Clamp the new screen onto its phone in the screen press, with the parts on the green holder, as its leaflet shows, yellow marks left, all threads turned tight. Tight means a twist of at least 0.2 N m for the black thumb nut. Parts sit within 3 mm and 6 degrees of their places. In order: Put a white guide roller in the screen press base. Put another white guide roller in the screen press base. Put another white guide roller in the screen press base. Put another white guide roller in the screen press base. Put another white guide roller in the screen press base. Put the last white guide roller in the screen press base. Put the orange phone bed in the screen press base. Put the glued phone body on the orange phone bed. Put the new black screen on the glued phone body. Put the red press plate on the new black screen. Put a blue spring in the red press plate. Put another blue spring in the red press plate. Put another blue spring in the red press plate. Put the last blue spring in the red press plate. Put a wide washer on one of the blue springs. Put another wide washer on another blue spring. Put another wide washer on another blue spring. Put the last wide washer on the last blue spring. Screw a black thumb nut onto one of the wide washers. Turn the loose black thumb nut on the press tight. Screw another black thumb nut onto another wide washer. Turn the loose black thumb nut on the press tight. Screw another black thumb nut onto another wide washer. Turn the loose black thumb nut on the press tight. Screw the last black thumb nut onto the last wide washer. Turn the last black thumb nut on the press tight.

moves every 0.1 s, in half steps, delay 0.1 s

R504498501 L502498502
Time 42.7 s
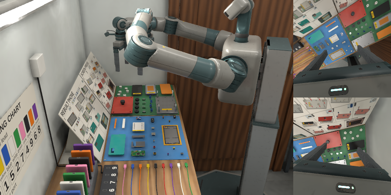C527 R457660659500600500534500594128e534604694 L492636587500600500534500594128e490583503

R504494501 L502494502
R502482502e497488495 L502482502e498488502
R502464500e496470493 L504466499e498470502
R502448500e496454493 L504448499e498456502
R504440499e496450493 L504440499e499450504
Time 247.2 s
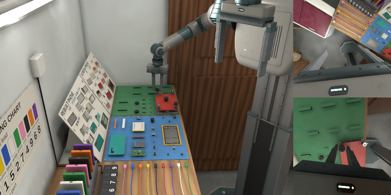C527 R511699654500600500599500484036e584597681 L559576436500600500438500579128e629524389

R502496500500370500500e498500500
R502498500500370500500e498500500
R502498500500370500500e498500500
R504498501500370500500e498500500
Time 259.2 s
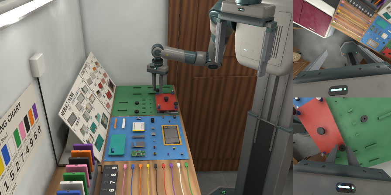C527 R511700655501600501409500543036e594645648 L559576436500600500438500579128e629524389

R502498500498366500500e504424573
R502498500498366500500
R502496500498366500500
R502496500498368500500
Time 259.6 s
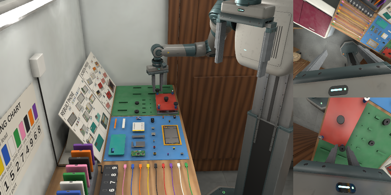C527 R511700655501600501408501461036e595631662 L559576436500600500438500579128e629524389

R502498500498368500500
R502498500498368502500
R504498499498366502500
R503496497498366500500
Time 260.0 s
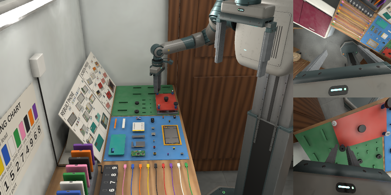C527 R511700655500600501466501406036e592616673 L559576436500600500438500579128e628524389

R502496498498366500500
R502498500500366500500
R504498499500368500500e470440523
R504498499500368500500e480464513
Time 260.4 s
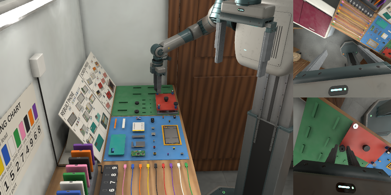C527 R511700654500600500548500412036e586602679 L559576436500600500438500579128e628524389

R504496499498366500500e491486504
R502496502498366500500e496496501
R502498502500366500500e498500500
R502498500500366500500e496502499
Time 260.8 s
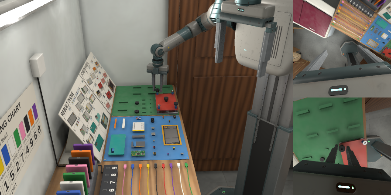C527 R511700654500600499597500476036e584597681 L559576436500600500438500579128e629524389

R502498500500366500500e496502499
R502498500500366500500e496498501
R504498499500366500500e496500501
R504498499500366500500e498500500
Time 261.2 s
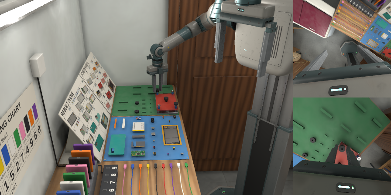C527 R511700654500600499583500556036e584597681 L559576436500600500438500579128e629524389

R502496500500374500500e498504498
R502498502500414500500
R502498502500464500486
R502498500500534500500
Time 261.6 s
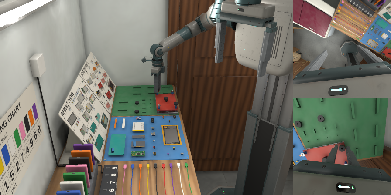C527 R511700654501600500530500595036e584597681 L559576436500600500438500579128e629524389

R502498500500588500500e529552481
R502498502502622502500
R504498501500632502500
R504498501500634500500
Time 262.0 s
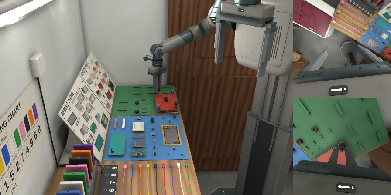C527 R511700654500600500574500568025e587604679 L559576436500600500438500579128e629524389

R502498502500634500500e529580456
R502498502500634500500
R502498502500634500500
R502498502500634500500e520584442
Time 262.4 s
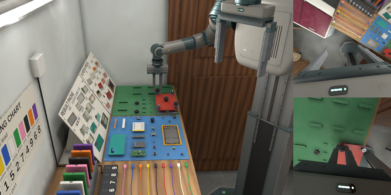C527 R511700654500600500600500491025e593618671 L559576436500600500438500579128e629524389

R502500502500634502500
R502500502500634502500
R502500502500634502500e504582427
R502500502500634500500
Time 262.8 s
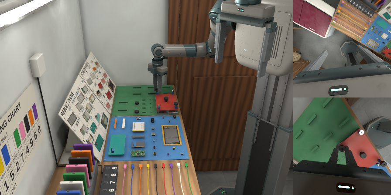C527 R511700654500600500560500420025e596632661 L559576436500600500438500579128e629524389

R502500502500634500500e489582416
R502500502500632500500
R502500502500632500500e477574409
R502500502500630500500
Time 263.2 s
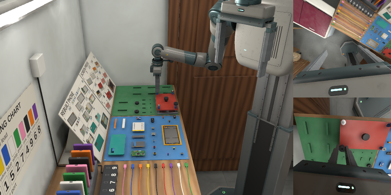C527 R511700654500600500481500402025e594646647 L559576436500600500438500579128e629524389

R502500502500626500500e477544435
R502500502502622500500e486522466
R502500502502620500500e496506491
R504500501500622500500e498502500
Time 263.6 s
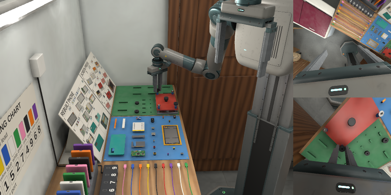C527 R511700654500600500417500444025e590655635 L559576436500600500438500579128e629524389

R504500501500622500500e498502500
R504500501500622500500e499498504
R504500501500620500500e499498504
R504500501500620498500e500494510
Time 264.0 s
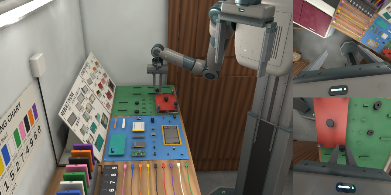C527 R511700654500600500401500516025e590656634 L559576436500600500438500579128e629524389

R504500501500620498500e499496506
R504500501500622498500e495502495
R504500501500626500500
R504500501500622500500
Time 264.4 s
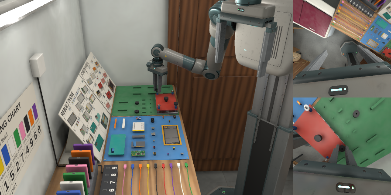C527 R511700654500600500440500580025e590655635 L559576436500600500438500579128e629524389

R504500501500586498500
R504500501500544498500
hold
R504500501500502500500
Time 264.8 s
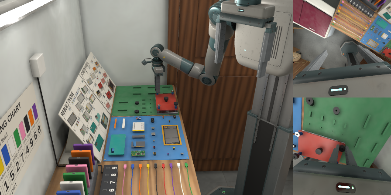C527 R511700654500600500484500599025e585660626 L559576436500600500438500579128e629524389

hold
R504500501500492500510
R504500501500454500500
R502498502500410500500
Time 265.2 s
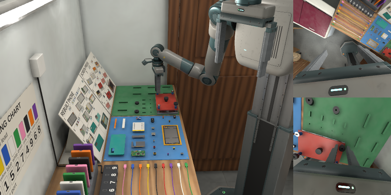C527 R511700654501600500481500598035e586660626 L559576436500600500438500579128e629524389

R500498502500382500500
R502498500500372500500
R502498500498370500500
R502498498498370500500
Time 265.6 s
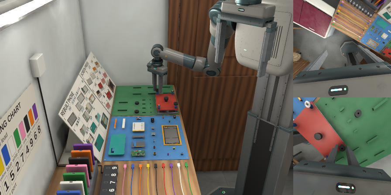C527 R511700655501600501422500562035e592652639 L559576436500600500438500579128e629524389

R502498498498370500500
R502498498498370500500e511428575
R502496500498370500500
R502496500498370500500
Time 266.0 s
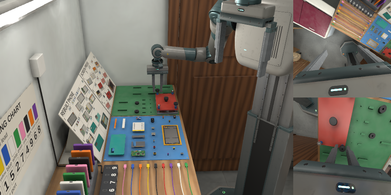C527 R511700654501600501403501476035e595636658 L559576436500600500438500579128e629524389

R502496500498370500500
R502498500496370501500
R502498500498370500500
R502498500498372500500
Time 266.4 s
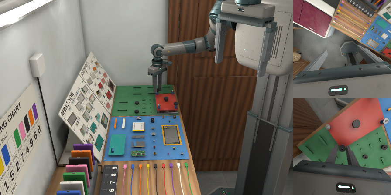C527 R511700655500600501442501418035e594624667 L559576436500600500438500579128e628524389

R503498497498372500500e479428542
R503498497498372500500
R502496500498370500500
R502496500498370500500
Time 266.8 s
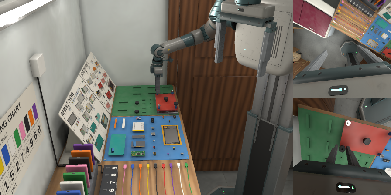C527 R511700654500600500529500404035e589607677 L559576436500600500438500579128e628524389

R502496502498370500500
R504498501500370500500e476450520
R504498499500370500500e486474509
R502498498498372500500e495492503
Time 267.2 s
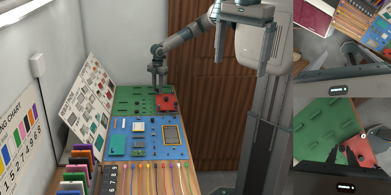C527 R511700655500600500584500446035e584598681 L559576436500600500438500579128e629524389

R502498500498372500500e496498501
R502498502500370500500e498500500
R504498501500370500500e498500500
R502496500500370500500e498500500
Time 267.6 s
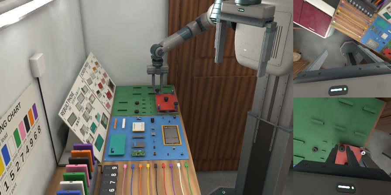C527 R511700654500600500597500524035e584597681 L559576436500600500438500579128e629524389

R502498500500370500500e498500500
R502498500500370500500e498500500
R504498499500370500500e498500500
R504498499500378500500e498500500
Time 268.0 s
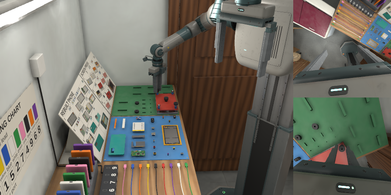C527 R511700654501600500550500587035e583597681 L559576436500600500438500579128e629524389

R502498500500416500500
R502498500500466500465
R502498500500532500500e514526491
R502498502500584500500
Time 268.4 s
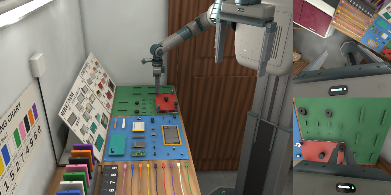C527 R511700654501600500508500600026e583597681 L559576436500600500438500579128e629524389

R502498502500616500500
R502498502500626500500e536572469
R502498502500628502500
R502498502500630500500
